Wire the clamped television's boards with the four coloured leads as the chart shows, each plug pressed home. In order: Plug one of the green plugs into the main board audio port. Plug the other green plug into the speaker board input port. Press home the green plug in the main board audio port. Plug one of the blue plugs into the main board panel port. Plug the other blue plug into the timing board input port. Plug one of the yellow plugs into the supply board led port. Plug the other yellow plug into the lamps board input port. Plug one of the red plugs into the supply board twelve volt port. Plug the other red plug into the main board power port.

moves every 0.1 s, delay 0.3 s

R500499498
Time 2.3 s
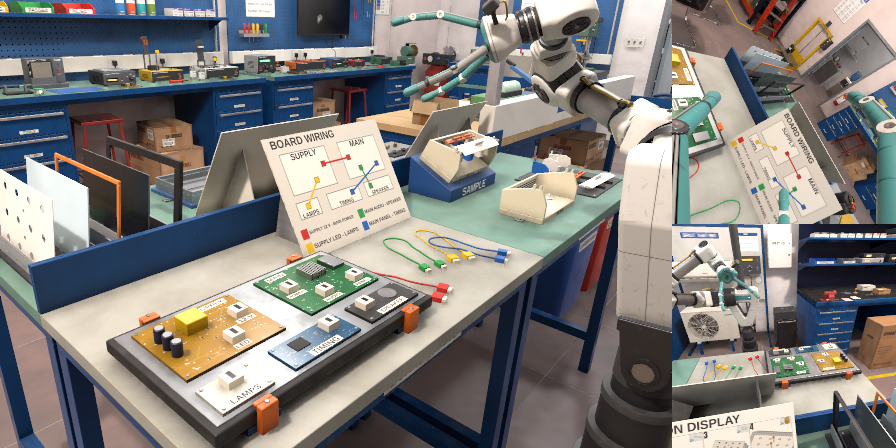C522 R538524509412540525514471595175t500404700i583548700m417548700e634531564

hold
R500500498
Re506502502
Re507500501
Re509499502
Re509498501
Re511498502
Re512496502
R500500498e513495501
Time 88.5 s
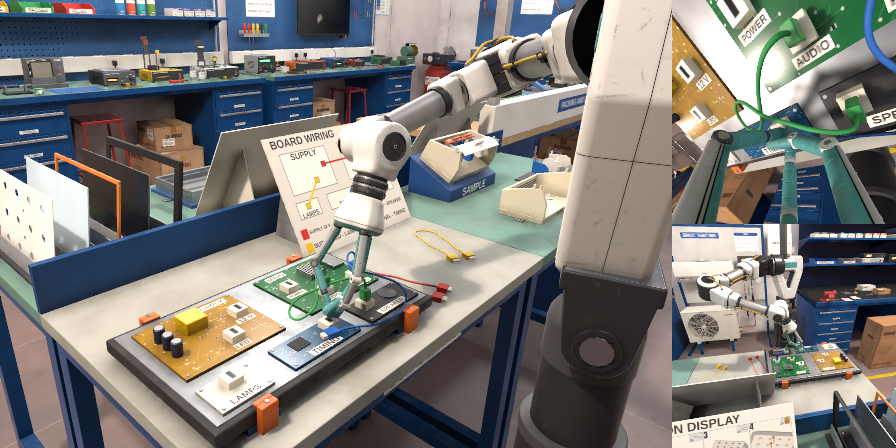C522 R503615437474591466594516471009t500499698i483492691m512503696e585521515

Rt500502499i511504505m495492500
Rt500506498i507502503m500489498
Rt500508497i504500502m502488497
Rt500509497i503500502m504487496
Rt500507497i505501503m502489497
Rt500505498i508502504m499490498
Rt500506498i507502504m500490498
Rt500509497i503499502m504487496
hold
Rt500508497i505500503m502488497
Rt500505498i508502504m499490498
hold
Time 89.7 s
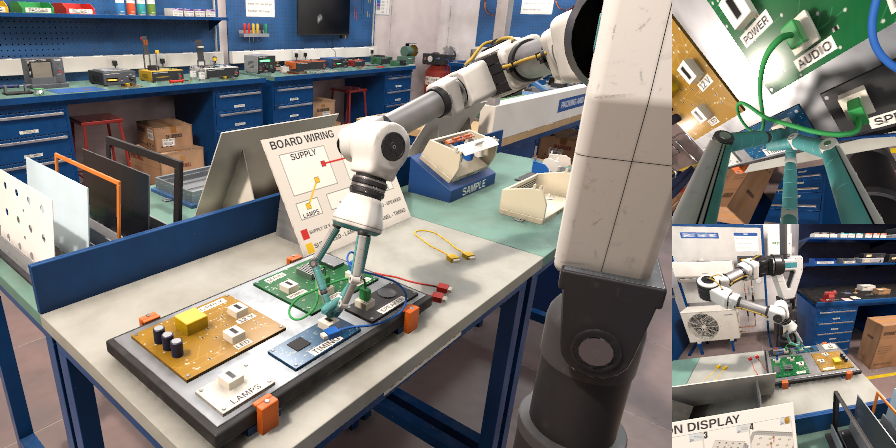C522 R502615437474591466594516471010t500501697i481491689m513503694e585521515

Rt500507497i506501503m501489497
Rt500510496i503499501m505487495
Rt500511496i502498501m506486495
Ri501498501
Rt500509496i503500502m504487496
Rt500506498i508502504m499490498
Ri507502504m500489498
Rt500508497i505500503m502488497
Rt500507497i506501503m501489497
Rt500506498i507502504m500490498
Rt500507497i506501503m501489497
Rt500508497i505500502m502488496
Ri504500502
Rt500510496i503499501m504487495
Rt500511496i502498501m506486495
Rt500511495i501498500m506486494
Rt500510496i502499502m505487495
Rt500509496i504500502m503488496
Rt500511496i502499501m505487495
Ri502499501
hold
Rt500509496i503500502m503488496
Rt500509497i504500503
Rt500510496i503499502m504487495
Rt500509496i504500502m503488496
Rt500508497i505501503m502489497
Rt500510496i503500502m503488496
Rt500511496i502499501m505487495
Rt500510496i503499501m504487495
Rt500509496i504500502m503488496
Rt500510496i503499502m504487495
Rt500512495i500498500m507486493
Rt500513495
Rt500512495m506486494
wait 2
Rt500507497i506502504m500490498
Rt500502500i512505507m494493501
Rt500509496i504500502m503488496
Rt500513494i499497499m508485493
Rt500512495i500498500m506486494
Rt500509497i504501503m502489497
Rt500502500i512505507m494493501
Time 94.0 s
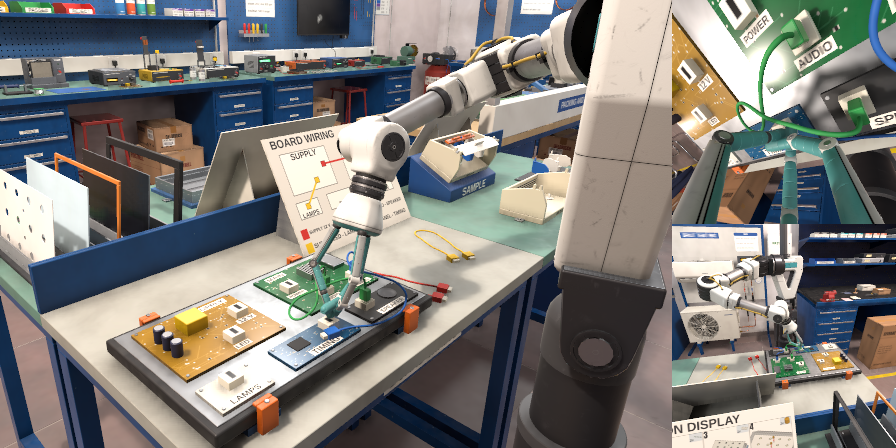C522 R502615437474591466594516471012t500501696i480491688m514502694e585521515

Rt500496502i519509510m487497504
Rt500499501i516507509m489496503
Rt500507498i506501504m500489498
Rt500514494i498496498m509484492
Rt500509496i504500502m503488496
Rt500506498i508502505m499490499
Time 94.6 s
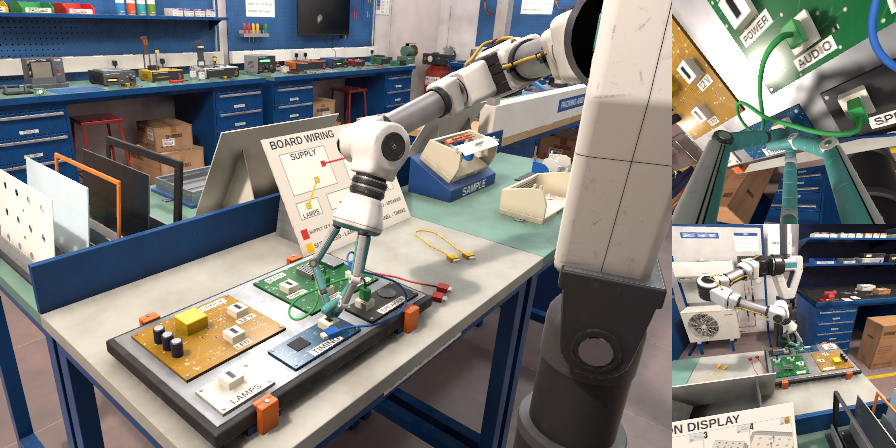C522 R502615437474591466594516471009t500500697i482492689m512503695e585521515

Rt500509496i504500502m503488496
Rt500508497i505501503m502488497
Rt500506498i508503504m498491498
Ri508502504m499490498
Rt500508497i505501503m501489497
Rt500510496i503499502m504487496
Ri503500502
Rt500508497i505501503m501489497
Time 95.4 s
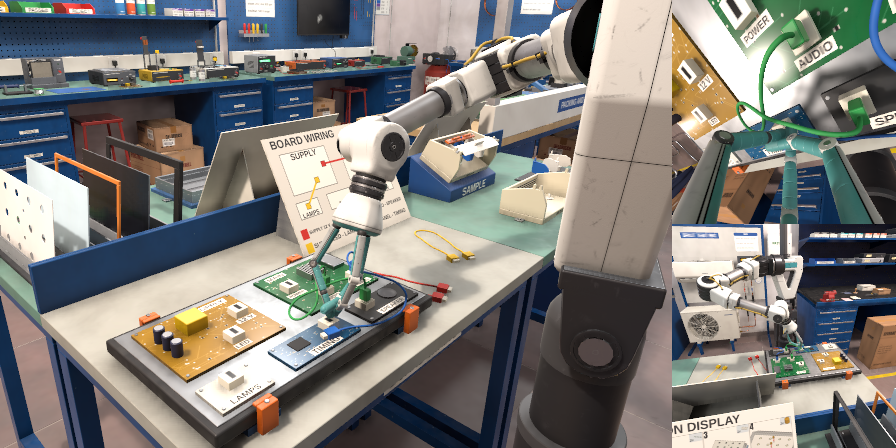C522 R502615437474591466594516471012t500501697i480491688m514502694e585521515

Rt500506498i507502504m499490498
hold
Rt500508497i506501503m501489497
hold
hold
Ri505501503
Rm502489497
hold
Rm501489497
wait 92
R500499499
hold
hold
Rt500507497i507502504m500490498
Rm499490498
Rt500505498i509503505m499495499
Rt500496500i519509508m489501502
Rt500485502i531516510m477508505
Rt500481503i535518511m473510506
Ri530516509m474508506
Ri519512505m479504504
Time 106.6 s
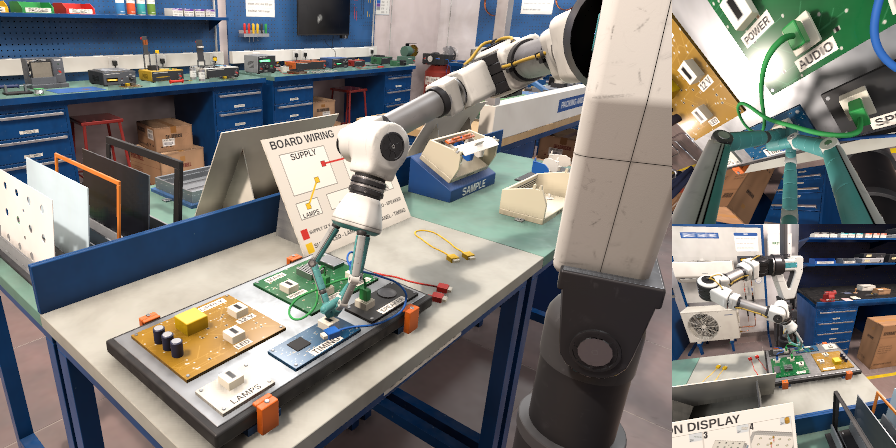C522 R502615437474591467594516471007t500494697i487494690m509506694e585521515

Ri516510504m494498500
Ri516511505m500496500
Ri517512505
R502502499501500499500i518512505
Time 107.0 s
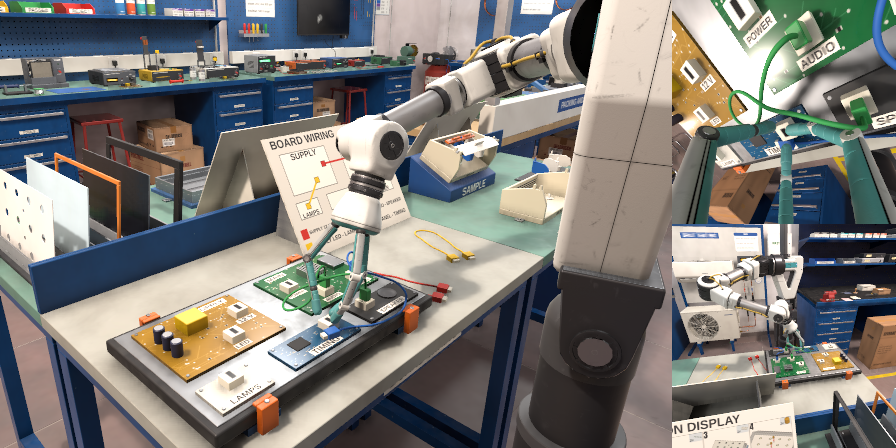C522 R501615437474591466594517471022t500481700i510504696m481513700e585521515

R502501498503500497500i519513506
R502497497506500495500i520513506
R501493497508499493500i520513506
R500488495510499492500i509506502
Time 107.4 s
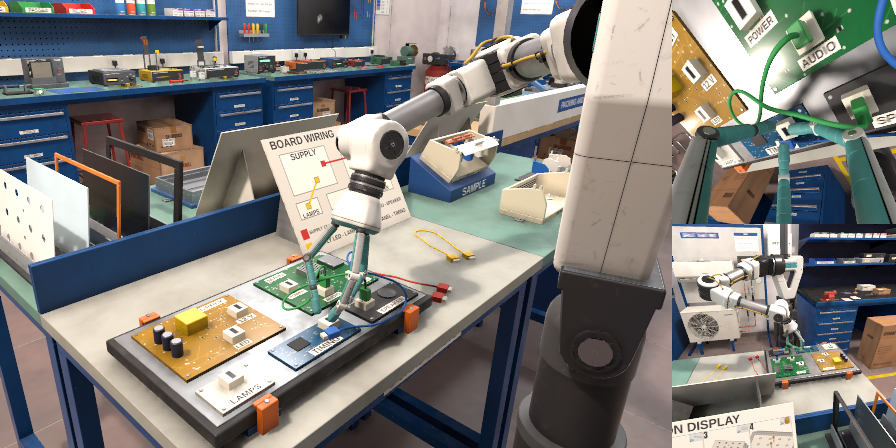C522 R501614437474591467594517471021t500481700i511506697m483510700e585521515

R498484496511499491500i499499500
R499483495513500491500i492494499
R498482496513500490500i488492497
R499482496513500490500i490494497
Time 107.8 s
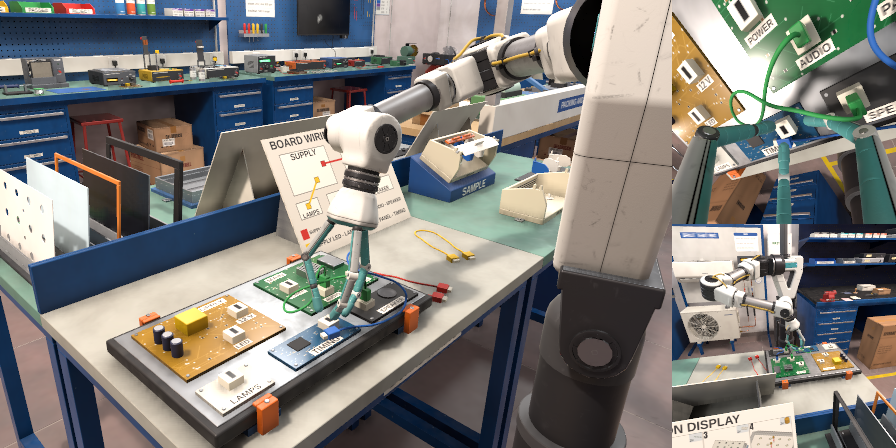C522 R502612437482596476596511474036t500481700i530518703m483510700e576520514

R498483496513500490500i494496498
R499485496511500491500
R499488496509500493500
R500491497507500495500
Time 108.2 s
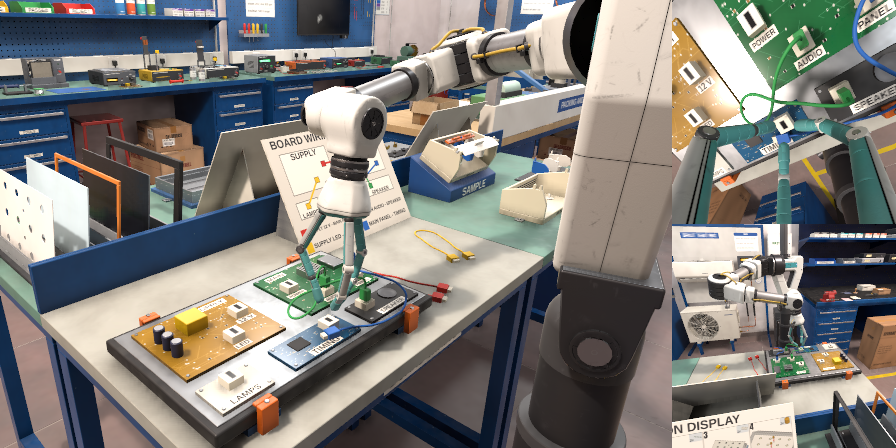C522 R502607437492599490597505475026t500481700i517510700m483510700e562517511

R500494498505500497500
hold
hold
hold
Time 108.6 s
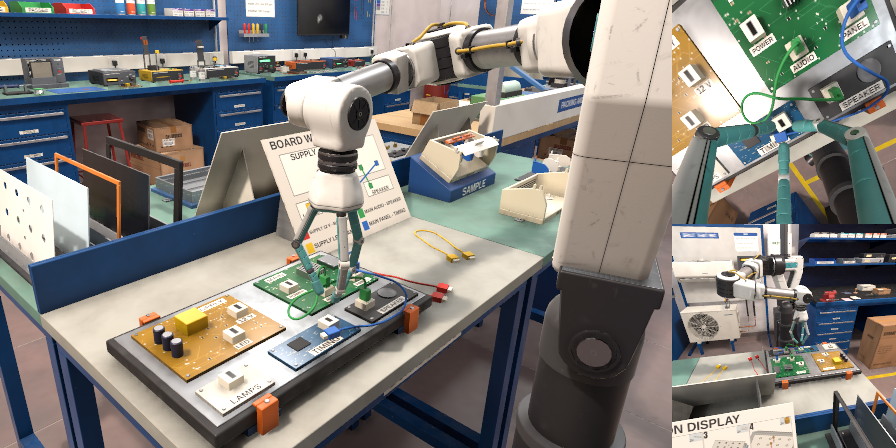C522 R502604437499600499597501475025t500481700i516509699m483510700e555515508

hold
hold
R501499499
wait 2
R501499497499499501500t500505500i496498500m505497500
R501500494497499503500i491495500
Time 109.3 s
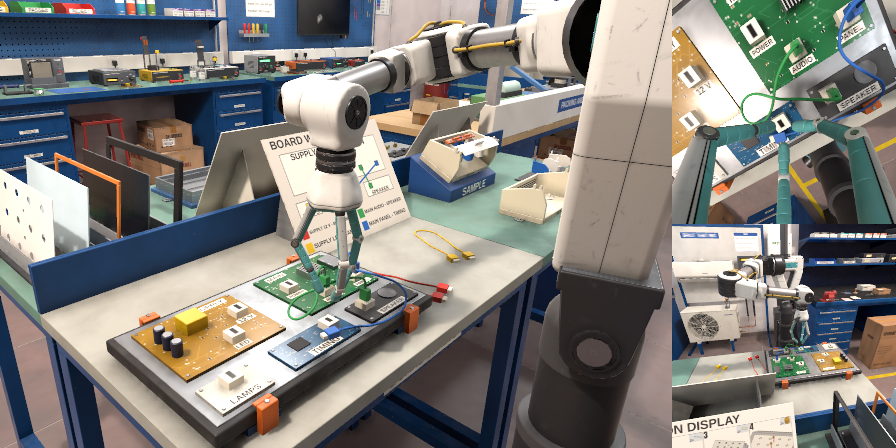C522 R502604437499600500597501475025t500481700i516509699m483510700e553515508

R501501491495499505500t500506500i496498500m505497500
R502503487492499508500t500505500i496497500m505497500
R502507485489498511500t500504498i495497498m506497498
R501510483487498513500t500513495i483490493m517490493e537509511
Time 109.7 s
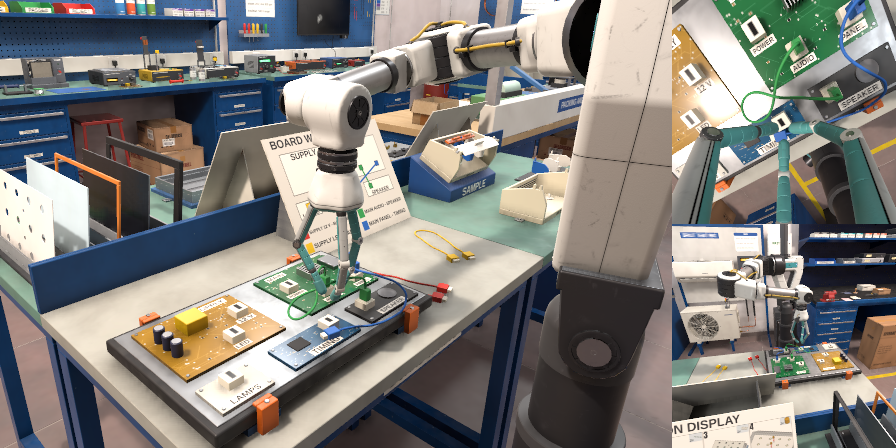C522 R502604436498600498597502476014t500486700i511506700m488507700e554515508

R502513485486498513500t500503499i496498499m504497498
R501513487488499511500t500510497i488494495m513493495
R502511490490499509500t500503500i496498499m505498499
R501508493493499506500t500497501i501501501m499501501
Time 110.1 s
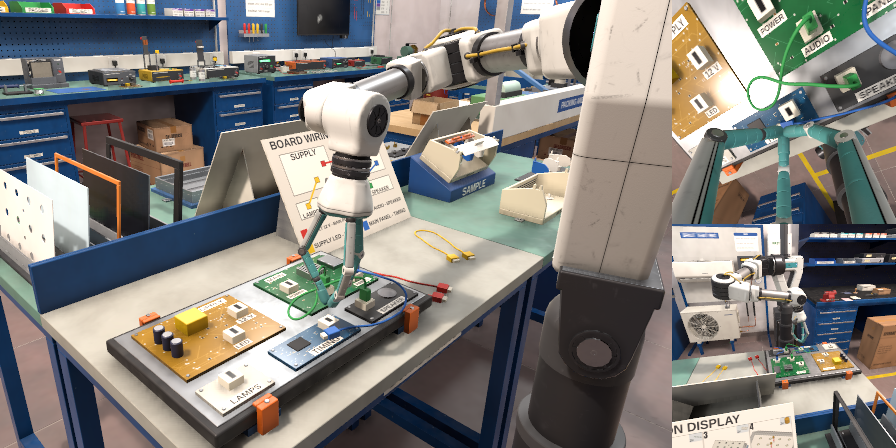C522 R502607430485598484597511477000t500493698i505502698m495502698e564518511

Rt500497502i503502502m497502502
hold
Rm498501500
hold
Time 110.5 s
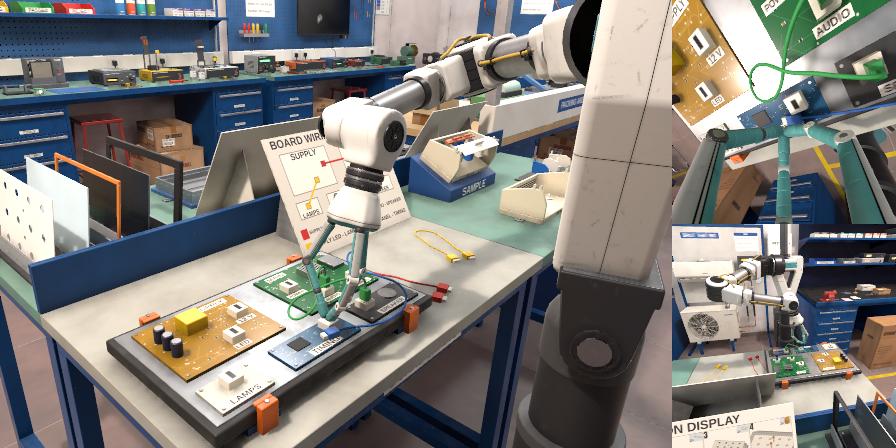C522 R502610427478594475596516477001t500492699i506503699m494503699e571521512

hold
R500502498
R500506498
R500510498500501501500
R500513498
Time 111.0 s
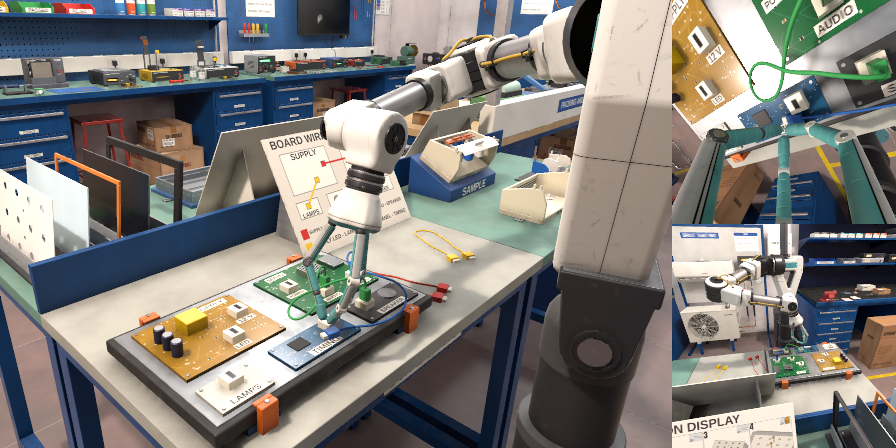C522 R502610427477594474596517477005t500491700i507504700m492504699e572521513

R501512499
R501510499
R500507499
R500505498
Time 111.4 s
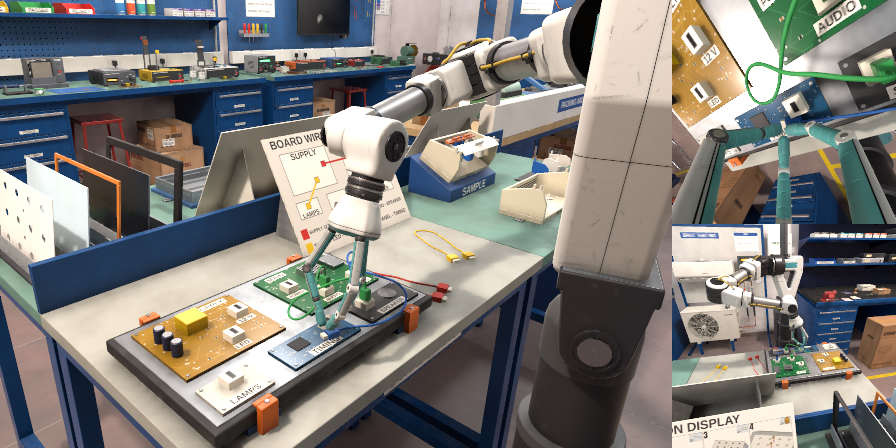C522 R501614427477594474596517476005t500491700i507504700m492504699e572522512

R500504498i503502501
Ri505503502
Ri506504503
Ri507504504
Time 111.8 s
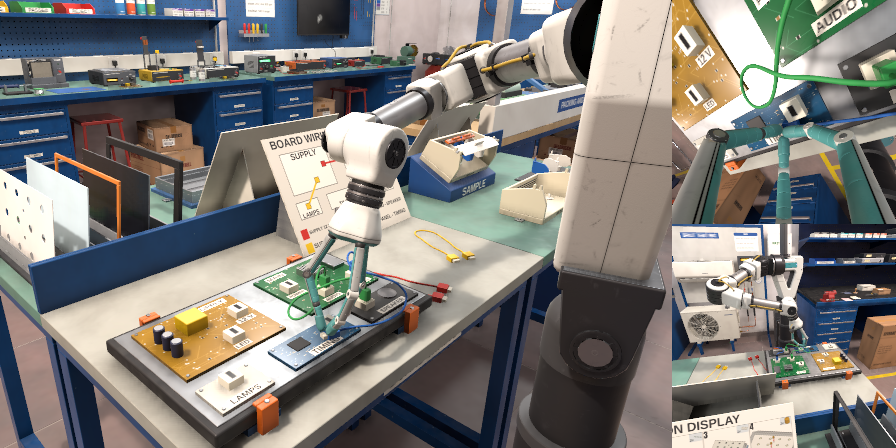C522 R501616427476594475595518476002t500491700i504502698m492504699e572524512

Ri508505504
Ri509505504
Ri510506505
R500501497i511506505
R497501494i512506505
R495501490i512507506
R492502487i512507506
R490503485
R490503484i511508505e483503495
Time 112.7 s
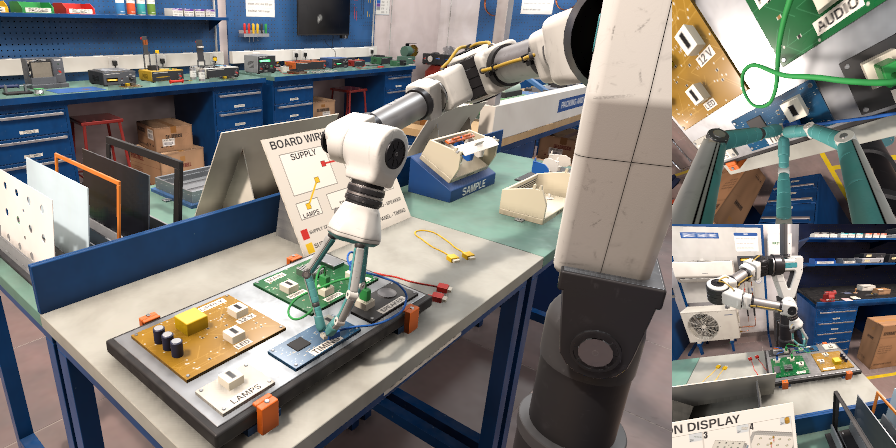C522 R501616427476594474595518476003t500491700i505503698m492505699e571524512

R490503485
R491501486
R492497488
R495490490
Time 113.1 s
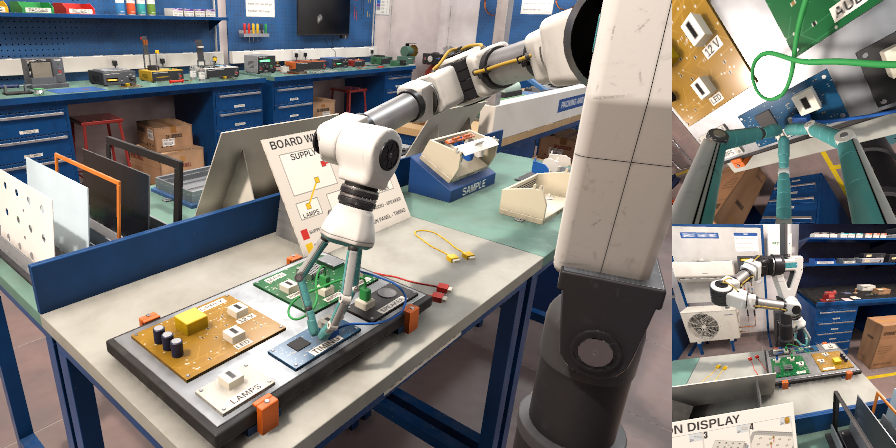C522 R498615423476594475595518476005t500491700i508503700m492505699e566525510

R497482493i502502500
R499478496i494497497
R500479498i492495496
R501484499i493495497
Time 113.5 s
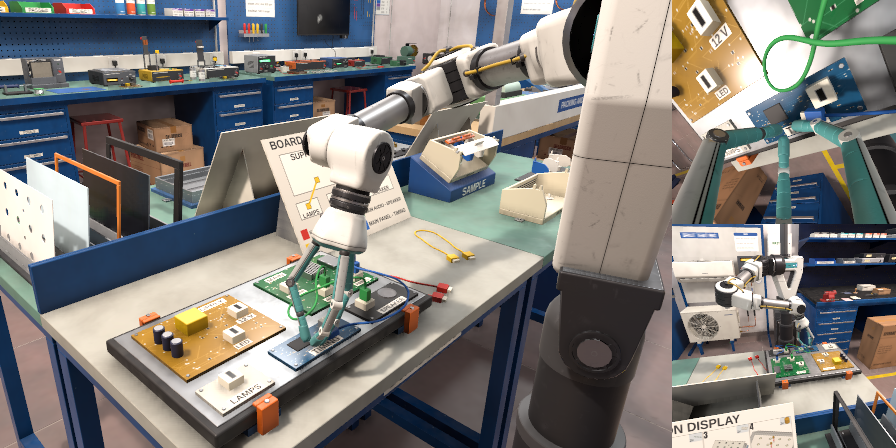C522 R495615419477594475595517476012t500491700i517510703m492505699e561526508

hold
hold
hold
hold
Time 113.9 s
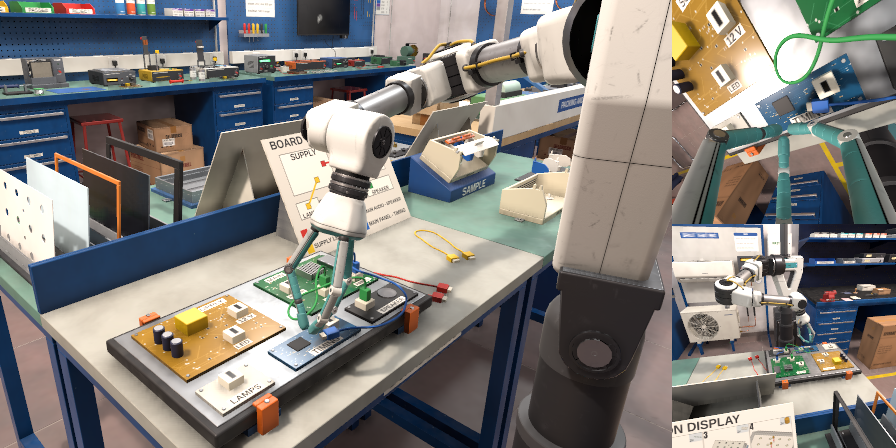C522 R495609419476594475595518476007t500491700i509506700m492505699e560523509

R500499499502500499500t500497499i502501500m498501500
R501499499503500497500t500492499i507504500m493504500
R501500500507500494500t500487500i511507500m489507500
R502501501510500491500t500489500i510506500m490506500
R503501502513500488500
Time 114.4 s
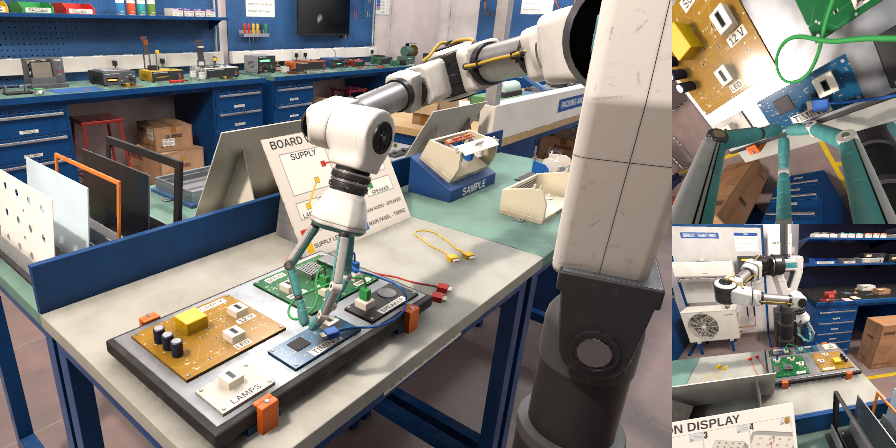C522 R495608419477594475595517476007t500490700i508505699m491505699e560523509

R504502503515500486500t500498500e458491481
R504502503516500484500
R504502503517500484500
R504502503518500484500
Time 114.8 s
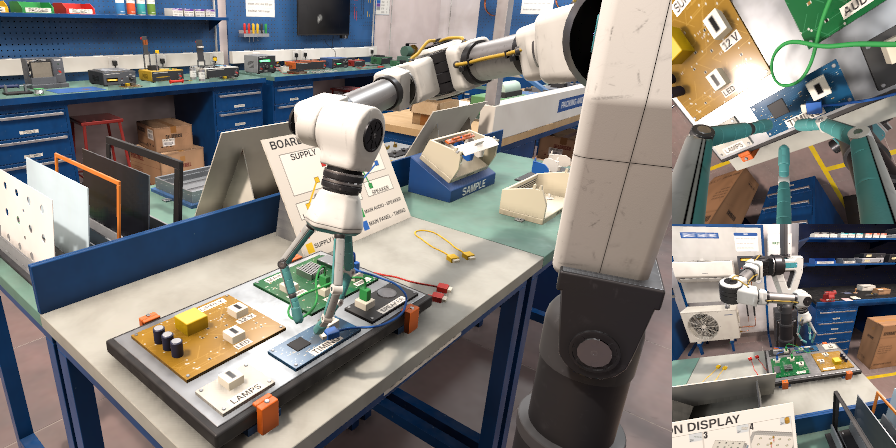C522 R496609420486598486597510477034t500476699i520512699m479512699e549521504

R504503503518499484500
R504503504518499484500
R504504504517500484500
R504503503516500485500
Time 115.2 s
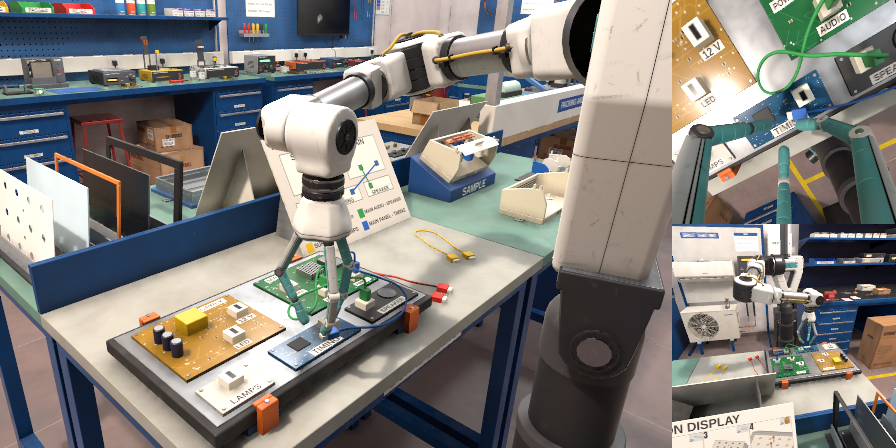C522 R498610423502600502598499478035t500476699i521512699m479512699e538519498

R504502503514500487500
R503501502511500490500
R502501501508500493500
hold
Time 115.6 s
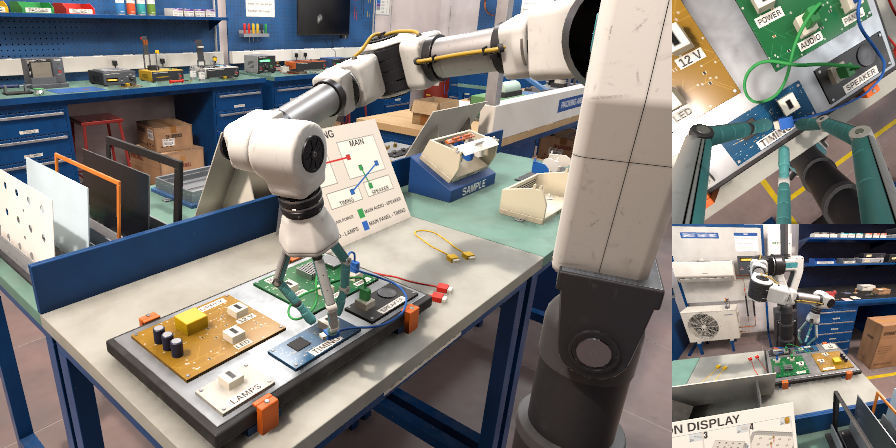C522 R501611426519596521596486477035t500476699i521512699m479512699e525520487

R501500499
hold
hold
hold
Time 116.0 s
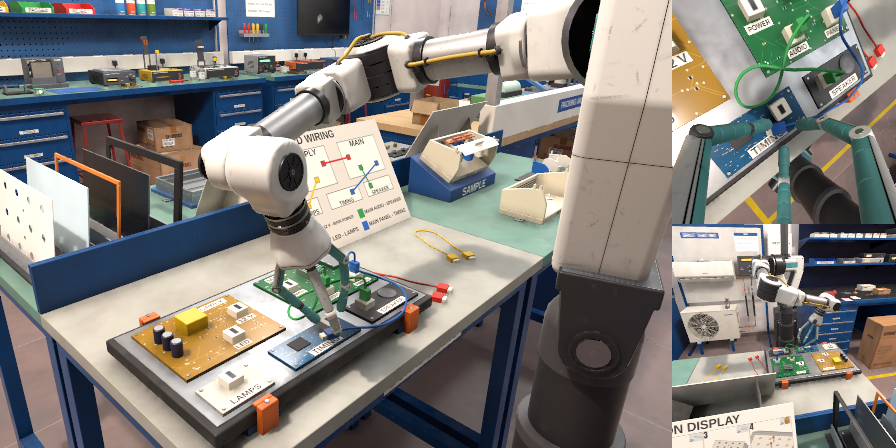C522 R502611427528591531595479475035t500476699i521512699m479512699e519520481

R501502500
R502505501
R503509502
R504511503
R503511502
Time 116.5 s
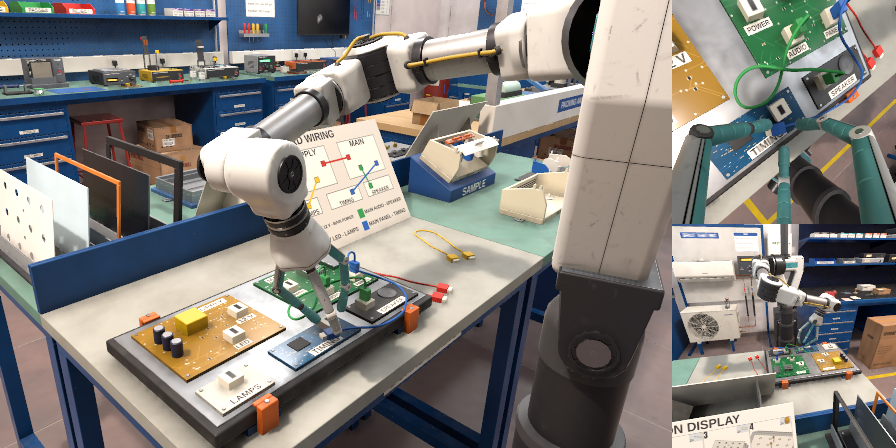C522 R502612428528591531595479475035t500476699i521512699m479512699e519520481

R503510501
R502508500
R501506499
hold
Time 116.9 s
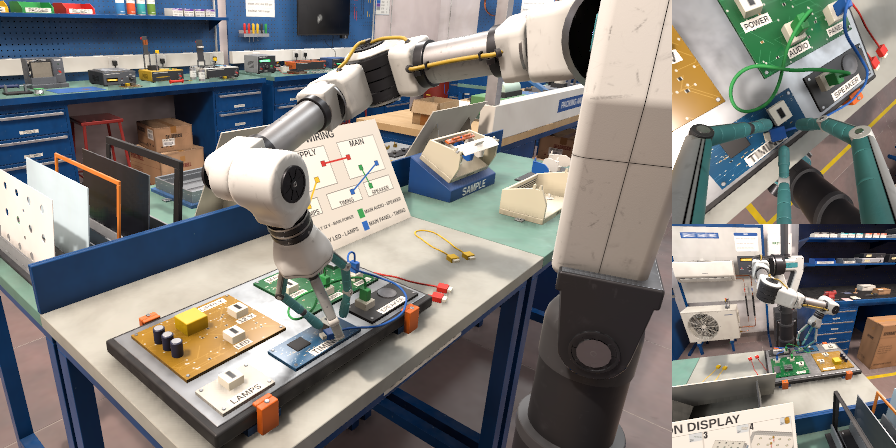C522 R503615429529591531595479475035t500476699i521512699m479512699e520522482

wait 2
Rt500504500i496498500
hold
Ri496498500
R501500499t500503501i496497500
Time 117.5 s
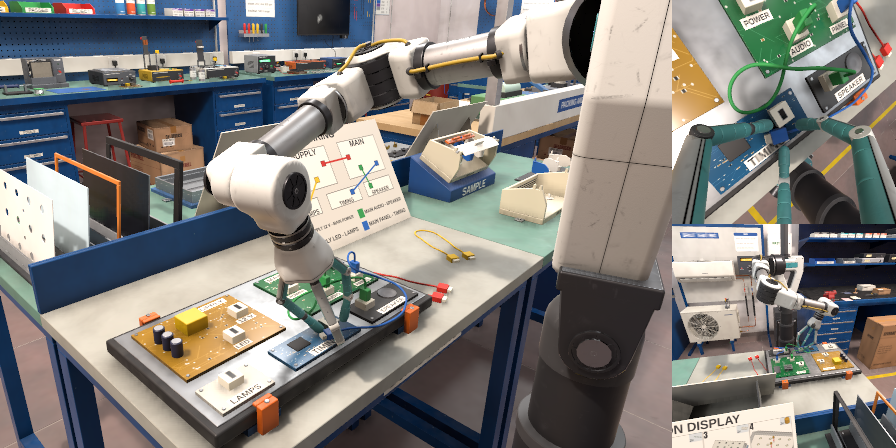C522 R503617429528591531595479475035t500477699i521512699m479512699e521523482

Rt500503501
Rt500499500i499499500m501499500
Rt500504499i493496498m509495498
Rt500510497i486492495m516491496
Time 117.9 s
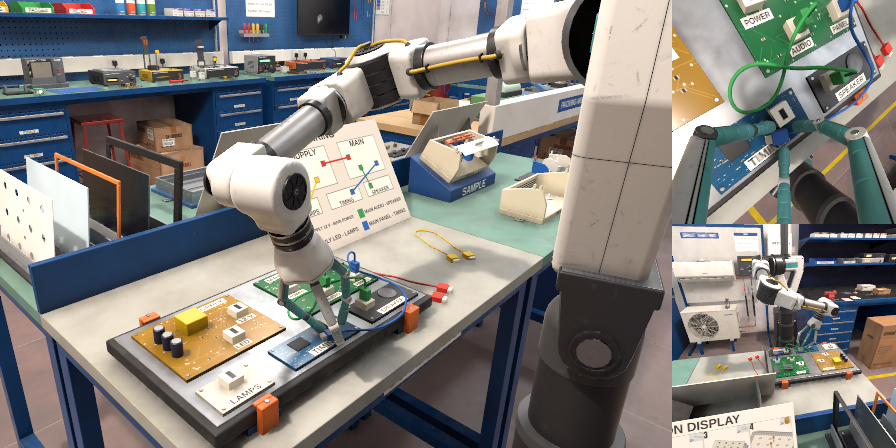C522 R503617429528591531595479475027t500482699i516509699m479512699e521523481

Rt500511497i486492495m516490495
Rt500508497i490495496m516489494
Rm516489494
Rt500504499i495498498m514490495
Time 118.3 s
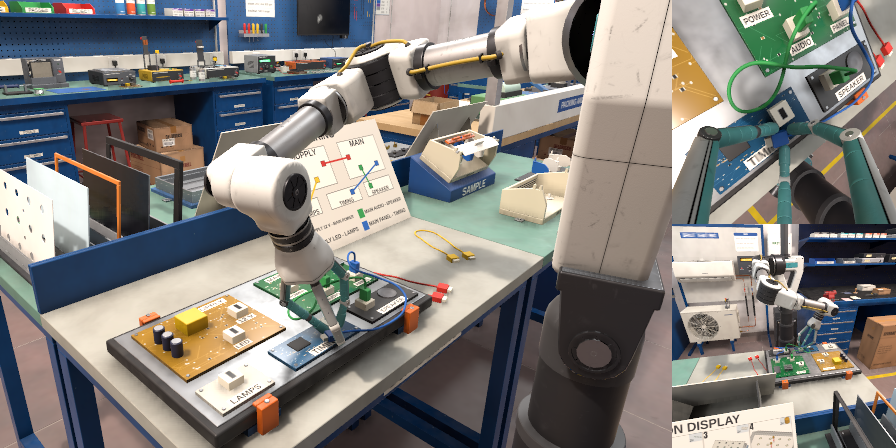C522 R503617429528591531595479475015t500487698i507504697m482512699e521524481

Rt500503499i496498499
hold
Rt500503499i497499499m512491495
Rt500502499i498500499m512492496
